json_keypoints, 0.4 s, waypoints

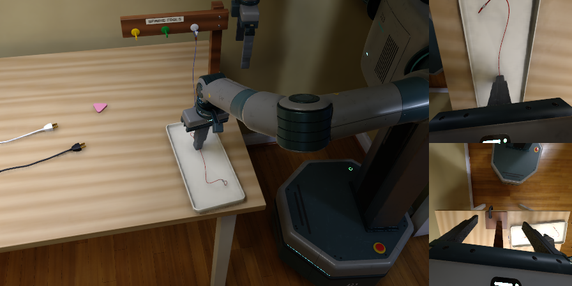R 513 -100 227, 0 0 -100, 0 100 0, 128. L 654 97 20, 13 -11 -99, 92 38 8, 0. Camera 713 943 987, -9 -66 -75, -100 7 5
{"right": {"points": [512.9, -100.0, 347.0, 512.6, -174.1, 227.1, 512.7, -26.1, 227.0]}, "left": {"points": [638.2, 110.5, 138.2, 662.9, 101.0, 20.8, 644.5, 93.4, 19.2]}}

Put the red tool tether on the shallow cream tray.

{"right": {"points": [512.8, -99.8, 347.0, 512.6, -173.8, 227.0, 512.7, -25.8, 226.9]}, "left": {"points": [637.7, 111.7, 138.1, 675.0, 106.3, 21.8, 632.6, 89.0, 18.1]}}
